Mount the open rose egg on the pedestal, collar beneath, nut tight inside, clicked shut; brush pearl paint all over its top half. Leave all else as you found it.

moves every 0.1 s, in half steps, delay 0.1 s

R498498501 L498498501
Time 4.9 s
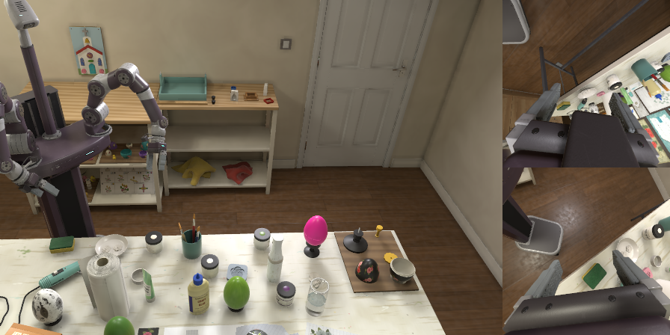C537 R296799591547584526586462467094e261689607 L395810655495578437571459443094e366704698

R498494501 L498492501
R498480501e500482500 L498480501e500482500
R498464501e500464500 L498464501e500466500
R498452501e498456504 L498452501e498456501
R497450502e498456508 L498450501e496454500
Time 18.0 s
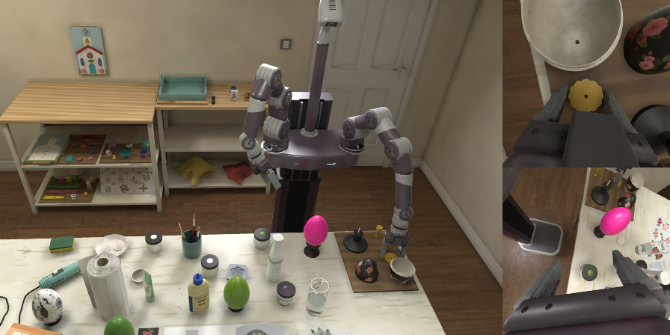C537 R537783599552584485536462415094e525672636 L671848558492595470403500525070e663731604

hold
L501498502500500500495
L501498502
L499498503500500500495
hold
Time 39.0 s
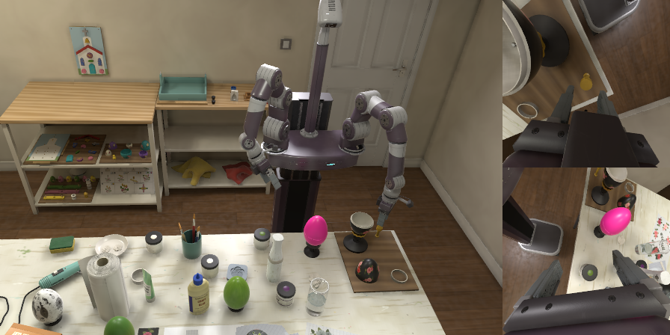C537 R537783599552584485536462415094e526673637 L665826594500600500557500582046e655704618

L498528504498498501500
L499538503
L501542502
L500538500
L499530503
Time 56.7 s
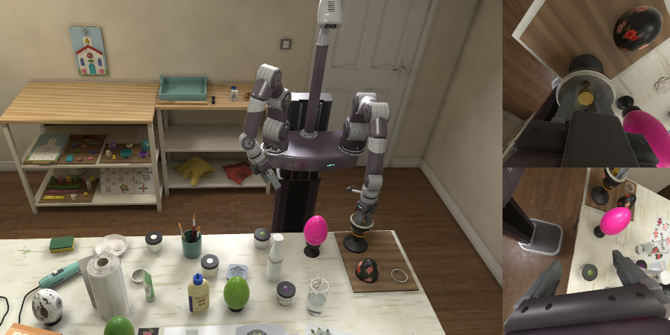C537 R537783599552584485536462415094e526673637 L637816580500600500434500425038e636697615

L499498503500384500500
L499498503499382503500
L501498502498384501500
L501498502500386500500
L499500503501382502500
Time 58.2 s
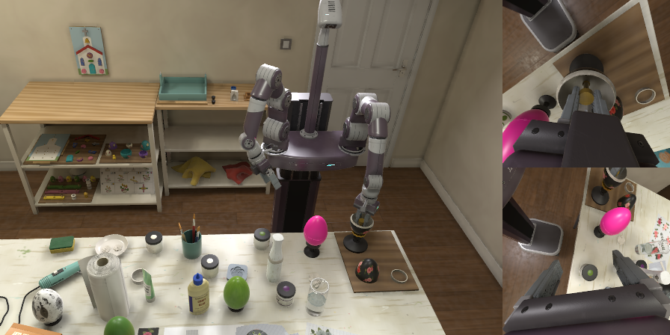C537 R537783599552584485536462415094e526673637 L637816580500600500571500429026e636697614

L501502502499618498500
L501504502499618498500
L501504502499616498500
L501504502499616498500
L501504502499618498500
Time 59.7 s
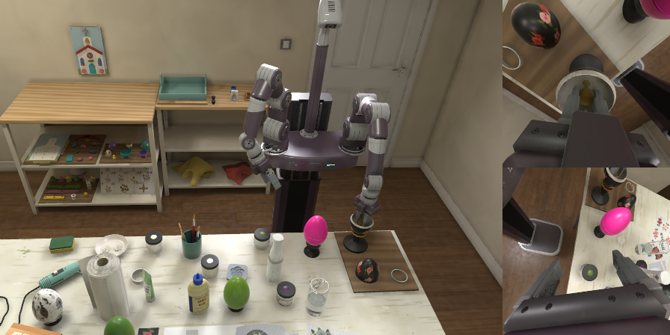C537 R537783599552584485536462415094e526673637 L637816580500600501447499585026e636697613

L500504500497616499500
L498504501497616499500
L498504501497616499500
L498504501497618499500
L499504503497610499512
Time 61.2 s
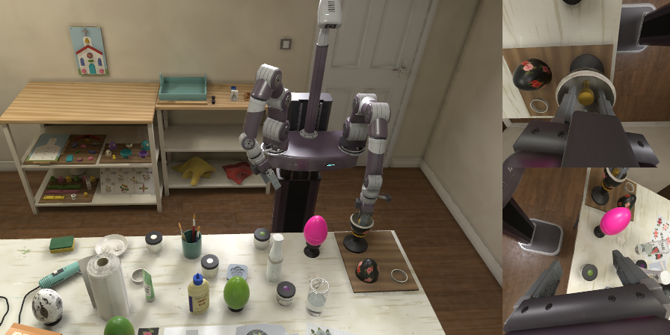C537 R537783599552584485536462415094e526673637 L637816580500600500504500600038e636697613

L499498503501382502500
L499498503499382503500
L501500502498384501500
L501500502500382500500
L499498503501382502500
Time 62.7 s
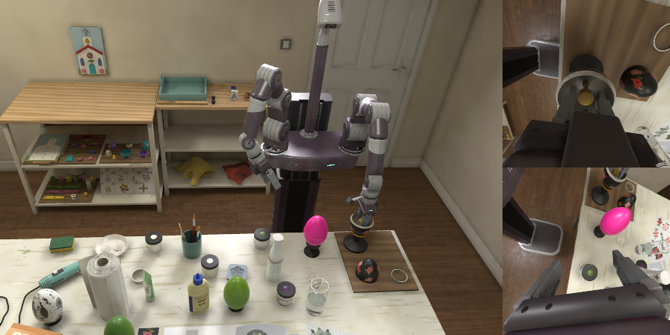C537 R537783599552584485536462415094e526673637 L637816580500600500518500402038e636696613

L501498502500384500500
L501500502500384500500
L501500502498390501462
L501498502498434501500
L501498502500478500500
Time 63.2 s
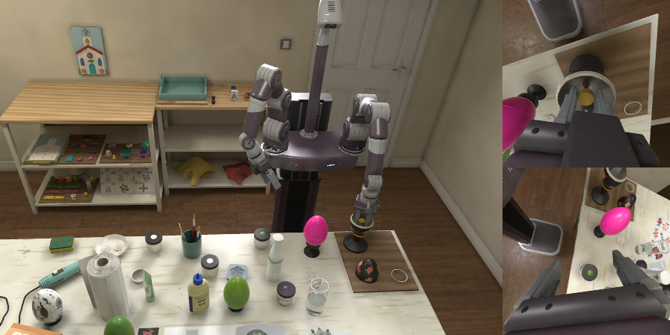C537 R537783599552584485536462415094e526673637 L637816580500600500594500466027e636696613

hold
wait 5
L503498501
hold
hold
L503498501500550500500
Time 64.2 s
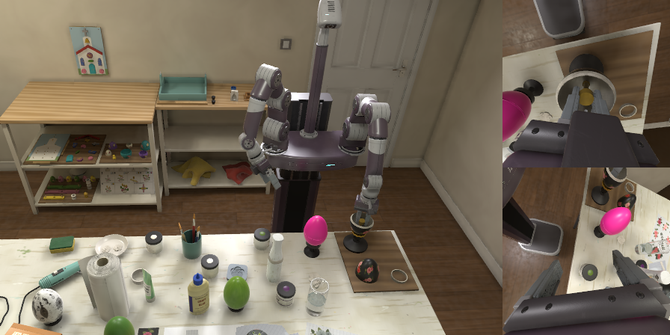C537 R537783599552584485536462415094e526673637 L637816580500600500595500470026e636696613

L501500502500600500500
L501500502500616500500
L503502501499618498500
L501502502499616498500
L503504501499616498500
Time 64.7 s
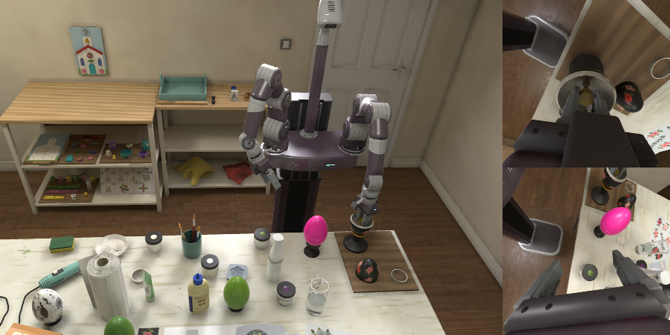C537 R537783599552584485536462415094e526673637 L637816580499600500532500405026e636696613

L503504501499616498500
L503504501499616498500
L503504501499616498500
L503504501498616497500
L503504501496618498500
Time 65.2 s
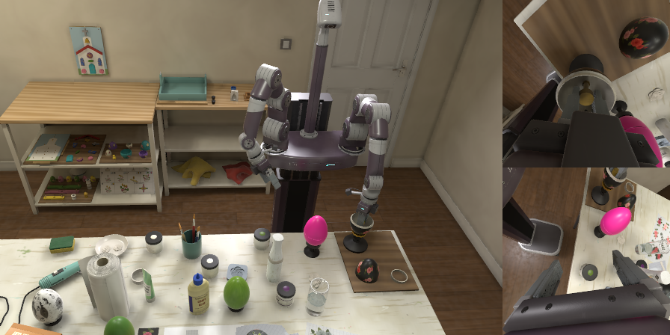C537 R537783599552584485536462415094e526673637 L637816580499600501429500430026e636697612

L503504501497616499500
L501504502499616498500
L501504502499618498500
L503504501499618498500
L503504501499618498500
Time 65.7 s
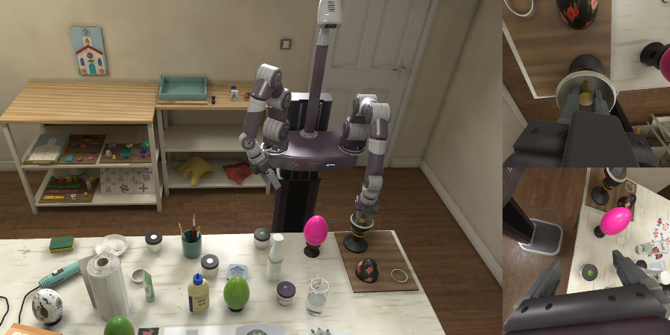C537 R537783599552584485536462415094e526673637 L637816580500600501406500533026e636697612

L503504501499616498500
L503504501499616498500
L503504501497616499500
L503504501497616499500
L503504501497616499500
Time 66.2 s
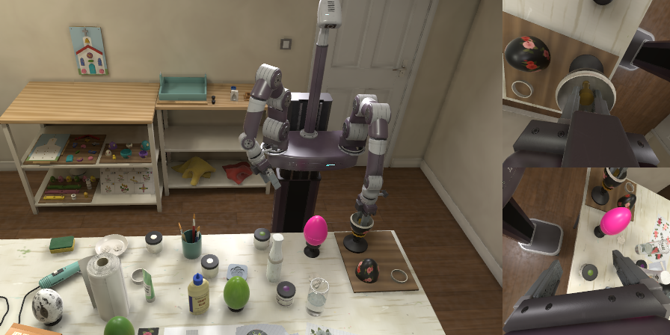C537 R537783599552584485536462415094e526673637 L637816580500600501488499599026e636697612

L503504501497618499500
L503504501497618499500
L503504501497608499512
L503504501497566499500
L501502502497522499500
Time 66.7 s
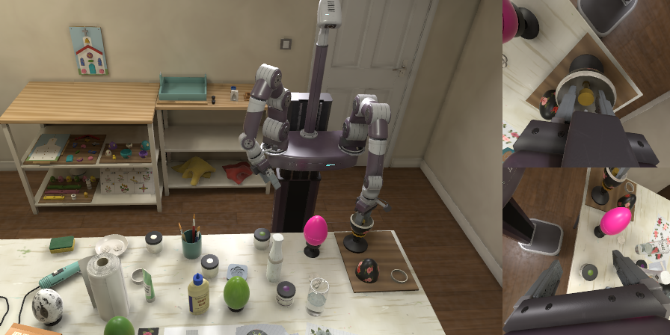C537 R537783599552584485536462415094e526673637 L637817580500600501580500560038e636697612

hold
L499498503500492500500
L499498503500450500500
L501496502498406501500
L502494503498388501500
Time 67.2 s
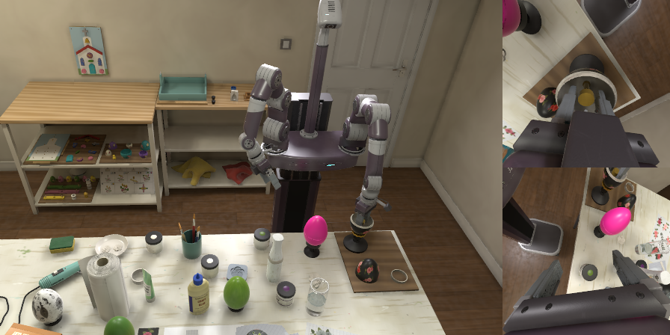C537 R537783599552584485536462415094e526673637 L637817580500600500565500576038e636697612

L502496503501382502500
L501498502501382502500
L501498502500382500500
L499498503500384500500
L499498503501382502500
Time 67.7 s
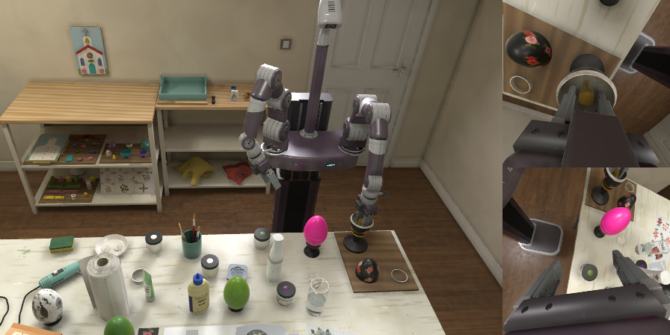C537 R537783599552584485536462415094e526673637 L637816580501600500461500592038e636696612

L501498502499382503500
L501498502498382501500
L499498503500384500500
L499498503501384502500
L501500502501384502500
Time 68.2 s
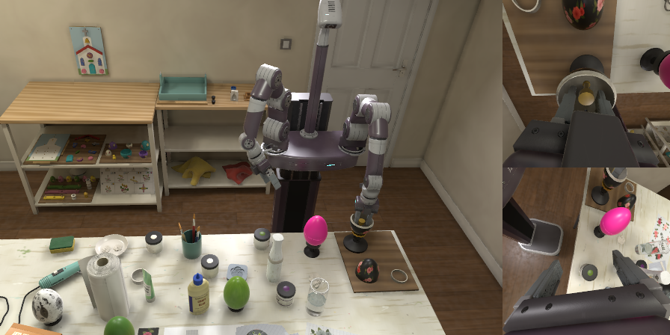C537 R537783599552584485536462415094e526673637 L637816580500600500400500504038e636696612

L501500502500384500500
L501498502500382500500
L499498503498382501500
L499498503498382501500
L501498502499384503500
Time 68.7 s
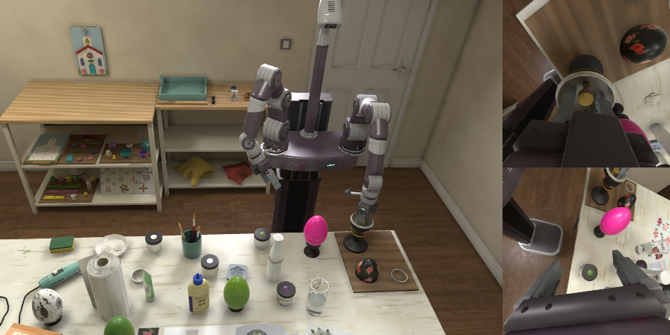C537 R537783599552584485536462415094e526673637 L637816580500600500453500412038e636696612

L501500502501384502500
L502500503500384500500
L499498503500384500500
L499498503498384501500
L501498502498384501500
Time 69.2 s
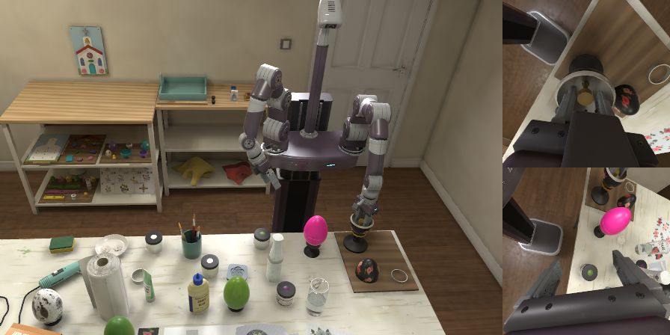C537 R537783599552584485536462415094e526673637 L637816580500600500559500419038e636696612

L502498503500392500462
L499500503500432500500
L499500503500476500500
hold
hold
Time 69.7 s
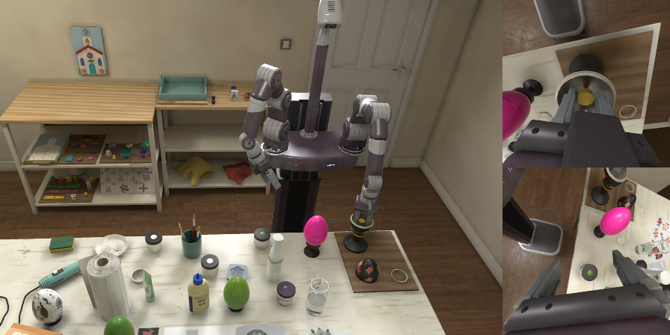C537 R537783599552584485536462415094e526673637 L637816580500600500596500470038e636696612

hold
hold
hold
L501498502500510500500
L501500502500550500500
L501502502500592500500
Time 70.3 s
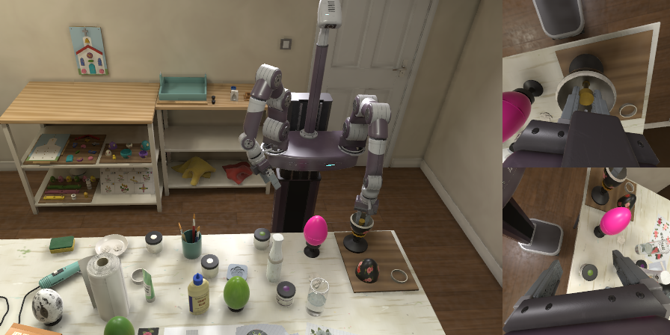C537 R537783599552584485536462415094e526673637 L637816580500600500595500467026e636696612

L501504502500610500500
L503506501500612500500
L503508501500614500500
L503510501499614498500
L503512501499614498500
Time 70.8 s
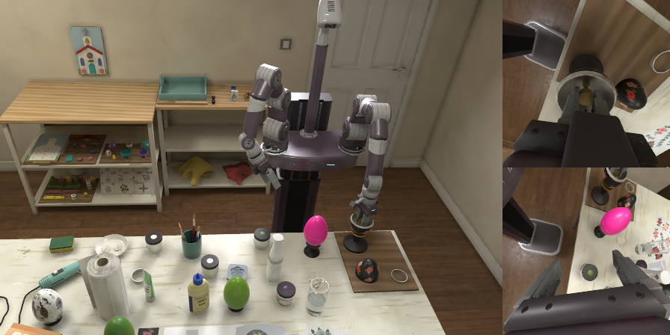C537 R537783600552584485536462415094e526673637 L637816580500600500524500403026e636696611

L503512501499614498500
L503512501499616498500
L503512501499614498500
L503512501499614498500
L503512501499614498500
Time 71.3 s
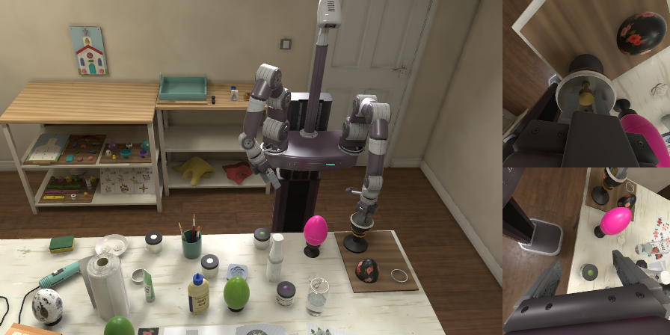C537 R537783600552584485536462415094e526673637 L637816580499600500425500434026e636696611

L503512501499614498500
L503512501499614498500
L503512501499614498500
L503512501499614498500
L503512501499614498500
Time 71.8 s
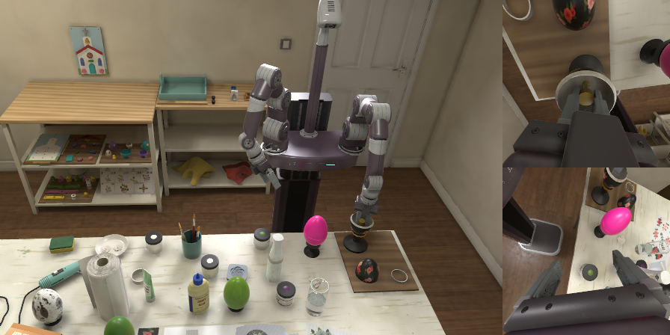C537 R537783600552584485536462415094e526673637 L637816580499600500407499537026e636697611

L503512501499614498500
L503512501498616497500
L503512501498616497500
L503512501499616498500
L503512501499614498500
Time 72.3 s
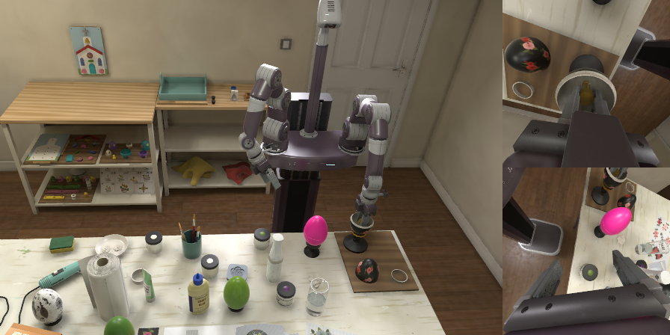C537 R537782600552584485536462415094e526673637 L637816580500600500490500600026e636697611

L501512502499614498500
Re499500498 L501512502499618498500e499510503
L501512502499618498500
L501510502500610500500
L501508502500570500500
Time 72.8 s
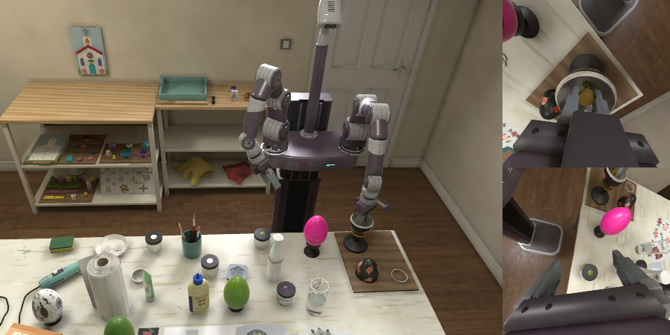C537 R537782599552584485536462415094e526673637 L637817580500600500583500556027e636697612

L501508502500528500500
hold
hold
L502502503500504500514
L502494503
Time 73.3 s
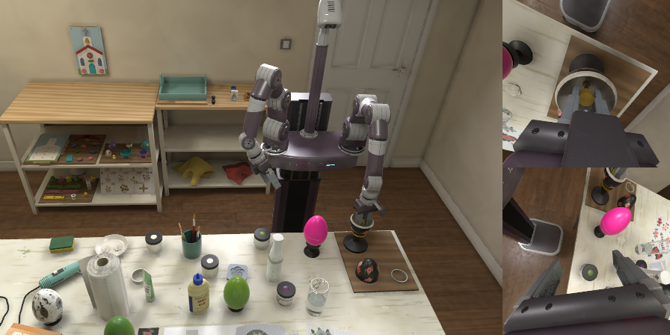C537 R537782599552584485536462415094e526673637 L637817580500600500596500529026e636697612

L501478502
L501462502500500500500
L502448499501492502500
L504440491503478501500
L508454469505456504500
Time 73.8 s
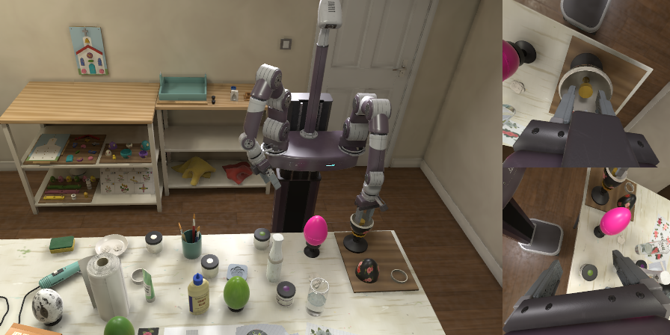C537 R537782599552584485536462415094e526673637 L637810580500600500595500530040e636692616

L515476445504438507540
L519490426502426511540
L521498418501418513540
L519508419500416514518
L514516425499416517500
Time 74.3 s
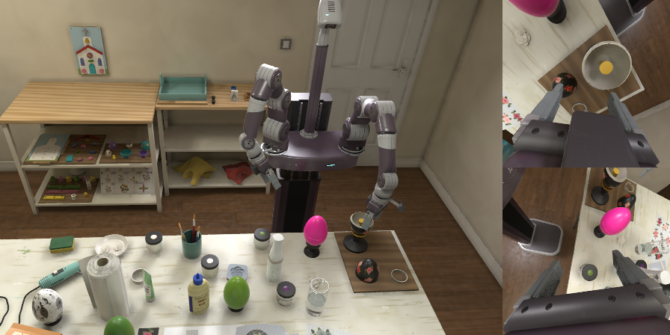C537 R537783599552584485536462415094e526673637 L641803564492600502561504579085e641695610

L510526434500416519500
L507536444500418519500
L502546451500420519500
L499552461500422519500
L498550471502432518500
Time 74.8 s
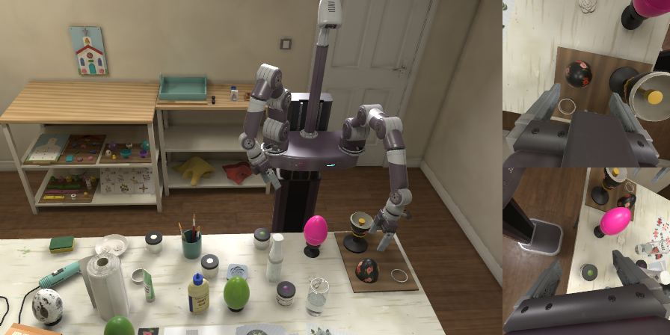C537 R537782599552584485536462415094e526673637 L643812546478597491485506599094e647707600

L498542478501446513500
L499528487501462509500
L498516494499478506500
L499506498499490503500
hold
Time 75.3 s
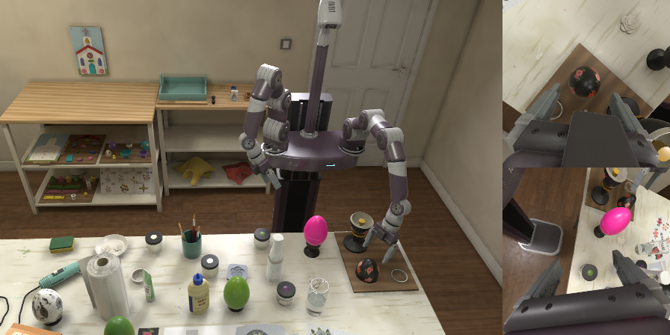C537 R537783599552584485536462415094e526673637 L642822540473595482443500582094e649715597

hold
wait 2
L498512501
L494526499
L490542495498500501500
L488552493
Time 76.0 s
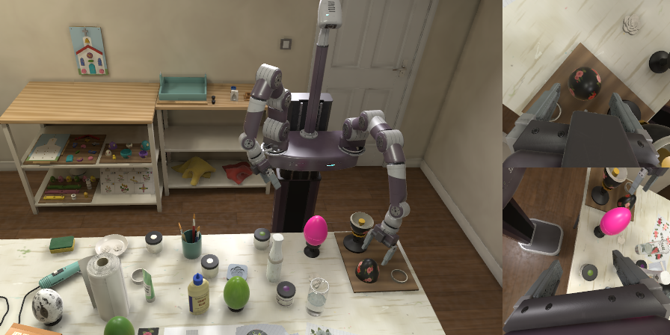C537 R537783599552584485536462415094e526673637 L642825539473595482442499581094e648718596

L492546495
L497534499
L500526500497500499500
L499526503
L499526503
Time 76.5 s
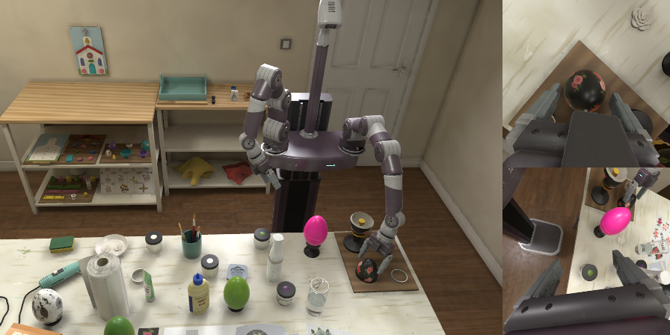C537 R537783599552584485536462415094e526673637 L640837538473594481442500582094e648728593

L501526502
L501524502
L501520502
hold
L501502502499498498496
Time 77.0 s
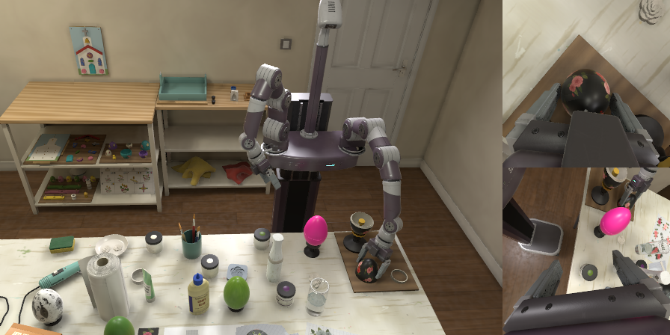C537 R537783599552584485536462415094e526673637 L640844538473594481442500582094e648734592

hold
L498502501500500500496
hold
L500502500500500500496
hold
L500500500500500500496
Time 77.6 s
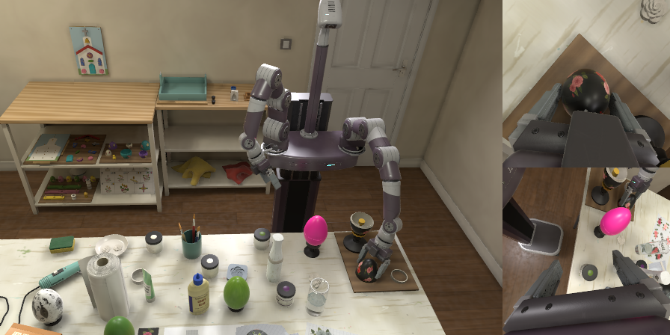C537 R537783599552584485536462415094e526673637 L640844538473594480442500581090e648734592

hold
L501500502500500500506
L499500503
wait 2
L498494501500500500506
L498480501
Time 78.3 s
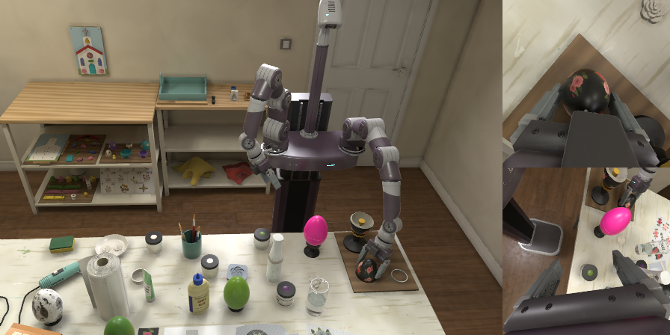C537 R537783599552584485536462415094e526673637 L640844538473594480442500581088e648734592

L501458502
L500440507500502500500
L500420514500504500500
L498402523500506500500
L497396533501508502500
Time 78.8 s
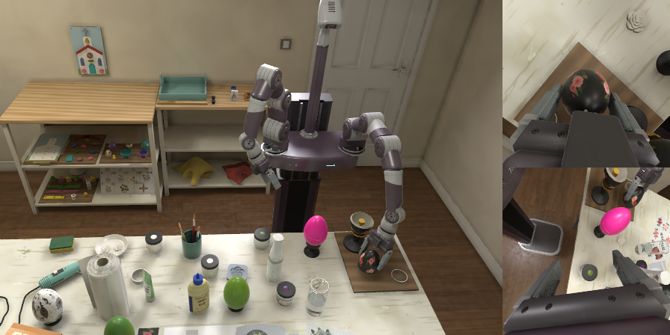C537 R537783599552584485536462415094e526673637 L640829540473594480443501582088e647723594

L496396543501508502500
L494404554501510502500
L493412566503512501500
L493432583503512501500
L493456597502514499500
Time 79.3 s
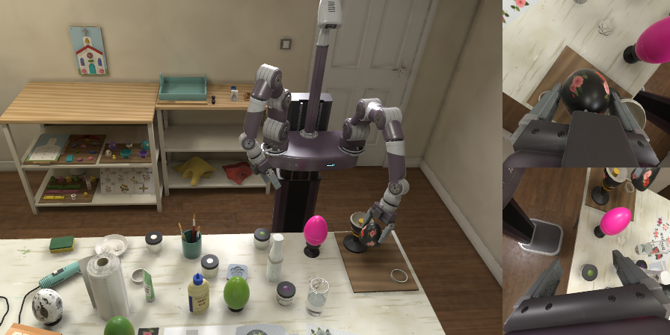C537 R537783599552584485536462415094e526673637 L639803553471594482450501587088e646699608

L490480604502514499500
L491498601503512501500
L492508584503510501500
L495510555502508499500
L498506530
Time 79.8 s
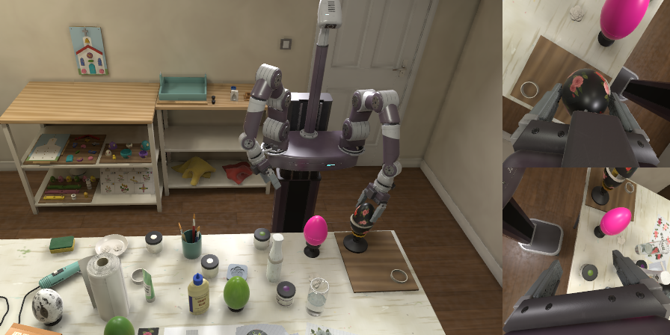C537 R537782599552584485536462415094e526673637 L636800578470594486460501591088e645688624

L500502512
L500500504500500500506
L499500503500500500506
hold
L501498502500500500506
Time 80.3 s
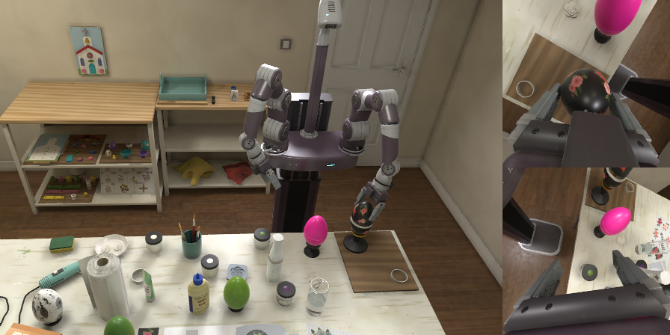C537 R537783599552584485536462415094e526673637 L636801580470594487461501592092e644688625

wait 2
L499504503500500500506
L499510503
L498512501
L500510500
L501506502
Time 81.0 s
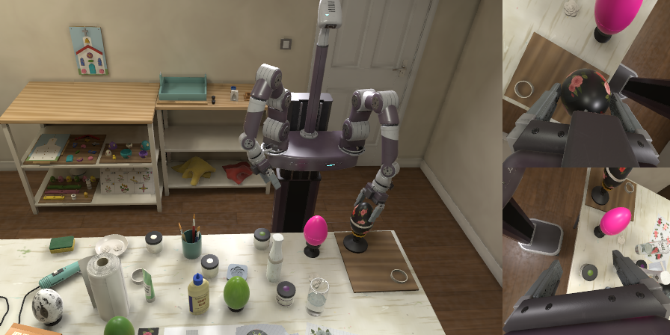C537 R537783599552584485536462415094e526673637 L636803580470594487461500592093e645689624

hold
hold
L499498503
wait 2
L501502502
L501508502
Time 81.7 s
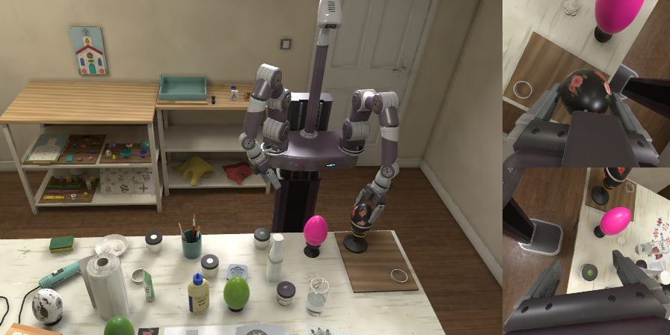C537 R537783599552584485536462415094e526673637 L636804580470594487461500592093e645690624

L501510502
L500508500
hold
hold
hold
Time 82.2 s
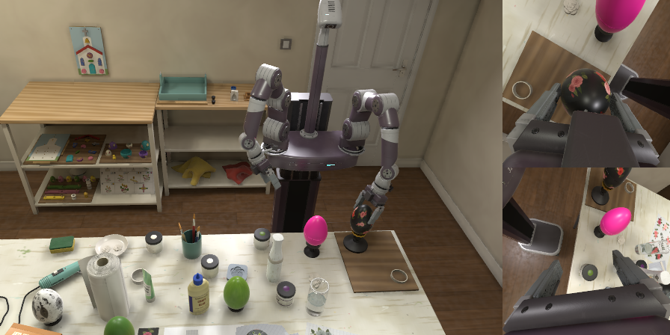C537 R537782599552584485536462415094e526673637 L636805580470594487461500592093e645691623

L501504502498500501490
hold
L498508501
L498514501
L498518501
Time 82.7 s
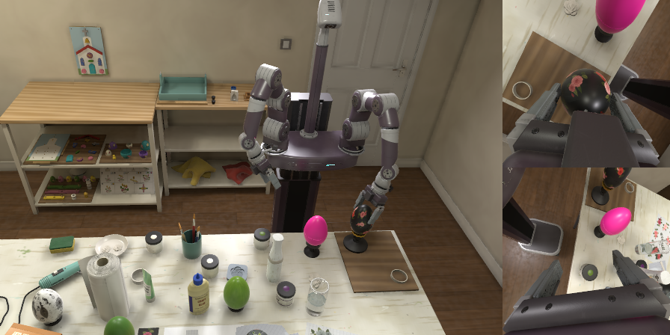C537 R537782600552584485536462415094e526673637 L636805580469594486461501592093e645691623

L497520499
L496520500
hold
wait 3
L498514501
L498508501
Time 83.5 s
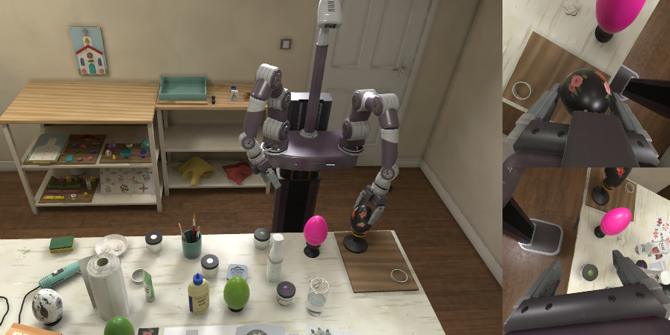C537 R537782600552584485536462415094e526673636 L636806580469594486461501592093e645692622

L498500501
L501494502
hold
hold
L499496503500500500510
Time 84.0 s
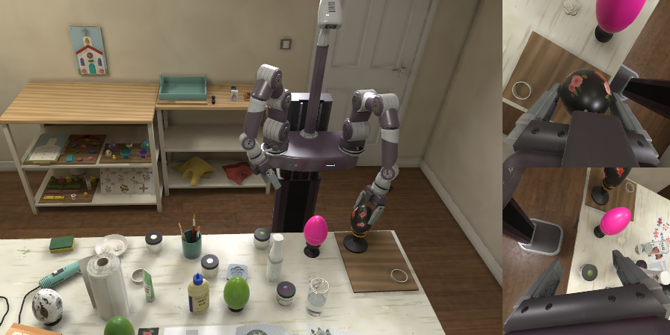C537 R537783599552584485536462415094e526673637 L636806580469594486461501592093e645691623

hold
L501490502
L501476502
L499460503
L500448507500498500500
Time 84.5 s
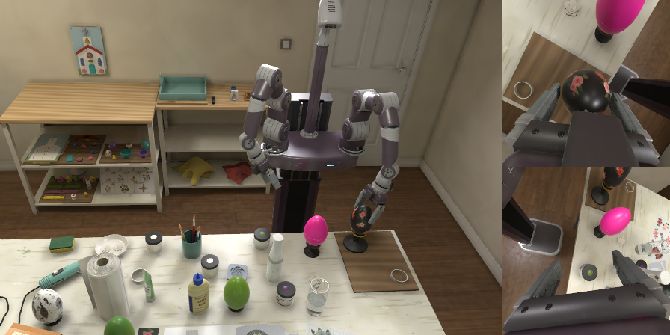C537 R537782599552584485536462415094e526673637 L636803580470594486461501592094e645690624

Re501500502 L508442509500486500500e493458533
L517442515500470500500
L532450525503450501500
L544462536503436501500
Re501500502 L545474538501436502500e496470550
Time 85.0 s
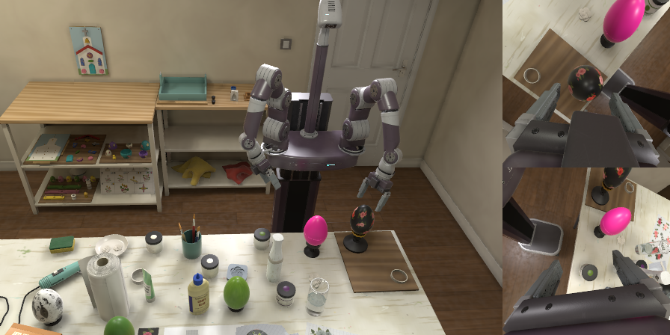C537 R537783599552584485536462415094e526673637 L640788583474594480441501580094e643679636

Re502500503 L540480534501446502500e498474537
Re502500503 L529486524502462499500e498482523
Re502500503 L516492514502478499500e499488513
L507498507502490499500
hold
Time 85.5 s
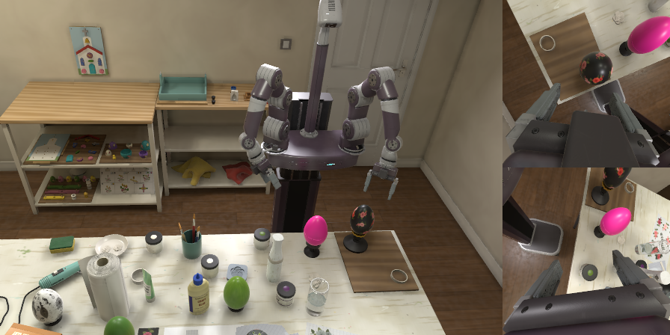C537 R537782600552584485536462415094e526673637 L649783590484594471412500548094e642673646

hold
L501500502500500500500
hold
hold
B499496500
L500498500 B497490500
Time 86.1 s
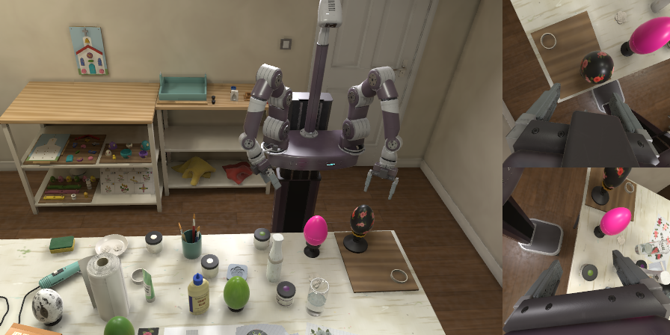C537 R537782599552584485536462415094e526673637 L649783590485595471412500547094e642673646

B494482500
B492475500
B490468500
B488462500
B486455501
